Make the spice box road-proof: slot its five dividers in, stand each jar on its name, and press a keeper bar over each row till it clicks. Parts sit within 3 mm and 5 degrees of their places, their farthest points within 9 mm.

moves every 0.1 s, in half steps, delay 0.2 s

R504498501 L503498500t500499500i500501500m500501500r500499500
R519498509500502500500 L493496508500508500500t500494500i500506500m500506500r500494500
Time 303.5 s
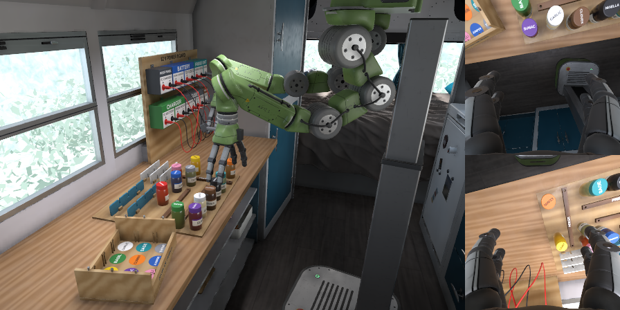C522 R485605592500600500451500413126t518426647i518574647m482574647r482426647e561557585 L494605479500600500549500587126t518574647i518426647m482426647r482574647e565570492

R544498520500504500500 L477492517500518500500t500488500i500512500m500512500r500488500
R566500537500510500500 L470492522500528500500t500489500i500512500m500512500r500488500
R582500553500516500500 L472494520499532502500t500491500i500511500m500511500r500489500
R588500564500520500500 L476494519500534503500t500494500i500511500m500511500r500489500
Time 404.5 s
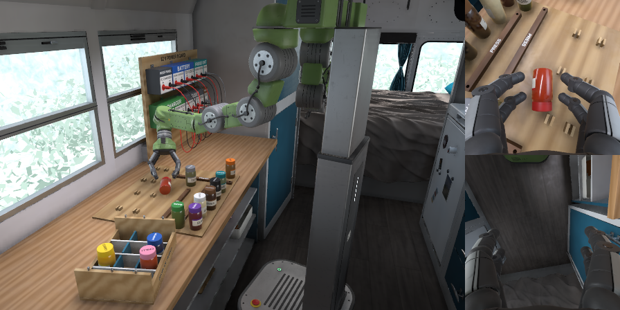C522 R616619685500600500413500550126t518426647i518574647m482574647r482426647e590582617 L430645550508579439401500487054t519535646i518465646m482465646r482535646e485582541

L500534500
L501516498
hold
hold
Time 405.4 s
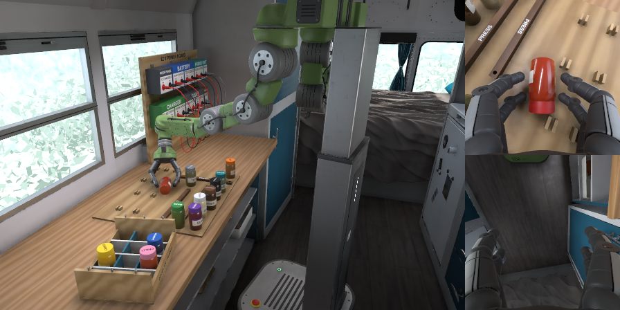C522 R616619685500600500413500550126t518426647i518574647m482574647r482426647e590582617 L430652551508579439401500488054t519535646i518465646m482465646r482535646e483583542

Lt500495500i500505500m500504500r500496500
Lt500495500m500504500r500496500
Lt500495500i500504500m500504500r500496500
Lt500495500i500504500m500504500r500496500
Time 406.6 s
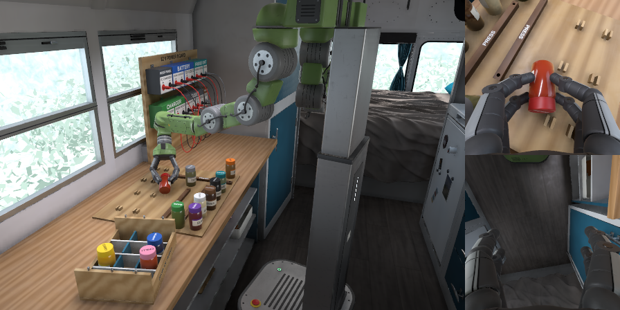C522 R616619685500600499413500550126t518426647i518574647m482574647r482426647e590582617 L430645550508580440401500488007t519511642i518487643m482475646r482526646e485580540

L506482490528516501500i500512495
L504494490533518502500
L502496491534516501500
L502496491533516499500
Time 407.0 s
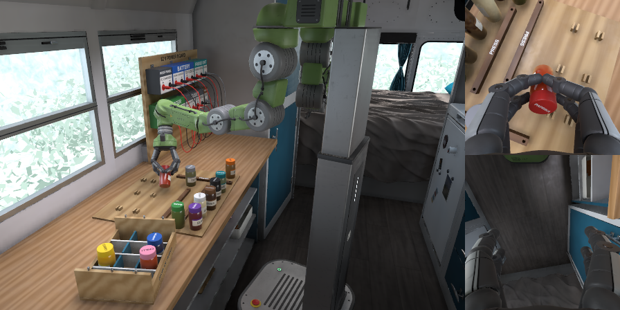C522 R616619685500600499413500550126t518426647i518574647m482574647r482426647e590582617 L431639549501589455400500498000t519506640i518493641m482476646r482526646e494584531

L502496491531518498500
L502496491532518496500
L504498490534516495500
L504498490534516495500
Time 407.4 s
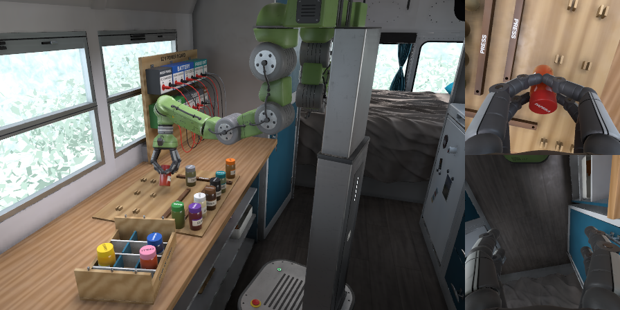C522 R616619685500600499413500550126t518426647i518574647m482574647r482426647e590582617 L431638548498598478401500511000t519506640i518493641m482476646r482526646e499588522

L502498491532518494500i500511494
L502498491532518494500
L504500490532516491500
L501498490533516489500
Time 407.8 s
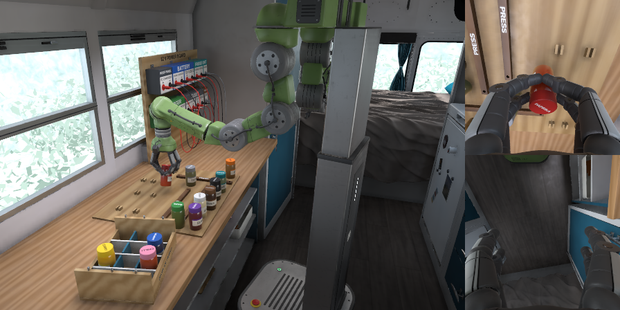C522 R616619685500600500413500550126t518426647i518574647m482574647r482426647e590582617 L432638547501600504403500524000t519506640i518493641m482476646r482526646e501591516

L501498490533518489500
L502500491532518488500
L502500491530516487500
L501500490530516487500
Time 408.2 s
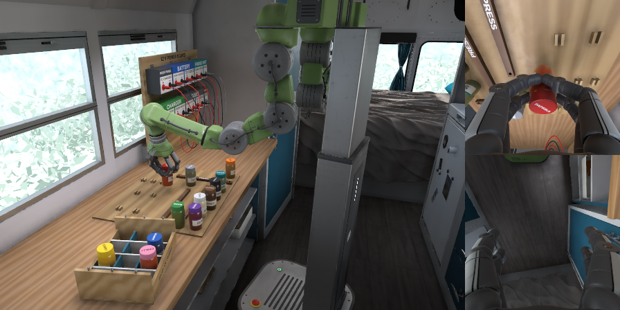C522 R616619685500600500413500550126t518426647i518574647m482574647r482426647e590582617 L432638546511596527407500537000t519506640i518493641m482476646r482526646e499591512

L501500493530518487500
L501500493529518485500
L501500490529516482500
L502500491529516482500
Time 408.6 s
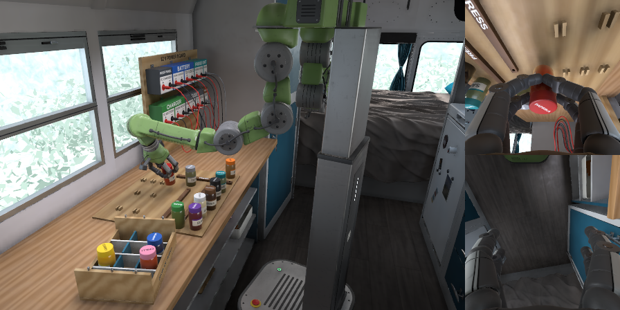C522 R616619685500600500413500550126t518426647i518574647m482574647r482426647e590582617 L433638546526585546413500549000t519506640i518493641m482476646r482526646e492589509

L501502493527518481500
L502504491524516481500
L504508490522514484500
L504524493514508491500
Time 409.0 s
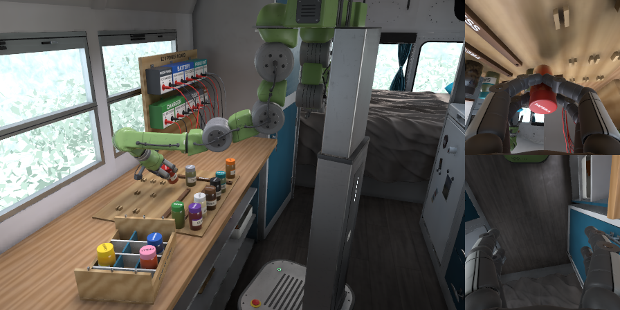C522 R616619685500600500413500550126t518426647i518574647m482574647r482426647e590582617 L433638545544569558420501560000t519506640i518493641m482476646r482526646e481584507

L503536497
L503526500
L501508498
hold
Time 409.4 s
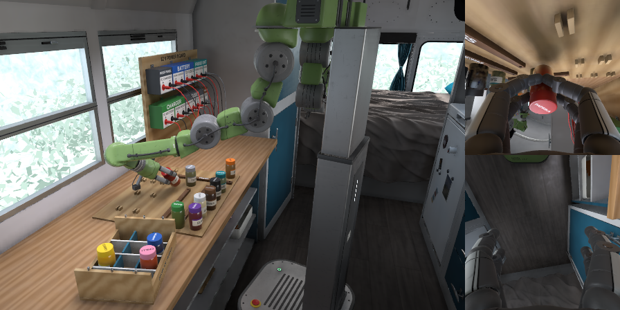C522 R616619685500600500413500550126t518426647i518574647m482574647r482426647e590582617 L434644544551561561423500564000t519506640i518493641m482476646r482526646e476584506

hold
L503498500488500511500
L506496502477500520500
L506492505473500524500
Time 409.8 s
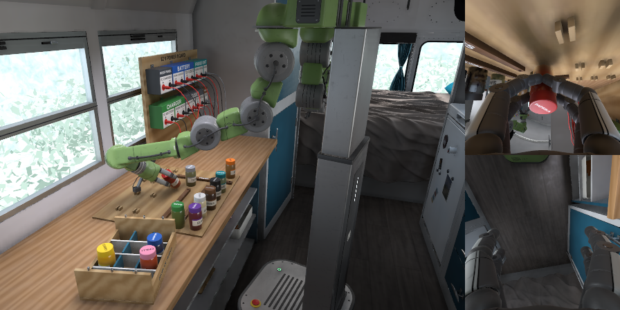C522 R616619685500600500413500550126t518426647i518574647m482574647r482426647e590582617 L434644544550563560423500564000t519506640i518493641m482476646r482526646e478585507

L506492505472500523500
L506494505473500522500
L505496504473500522500
L505496504472502523500
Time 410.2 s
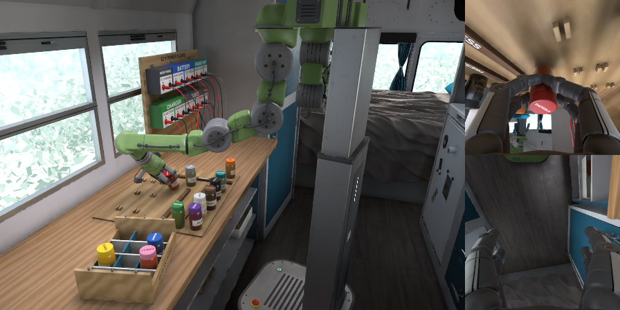C522 R616619685500600500413500550126t518426647i518574647m482574647r482426647e590582617 L435644544537581545423500564000t519506640i518493641m482476646r482526646e489588510

L506494502476502521500
L504496501485500514500
hold
hold
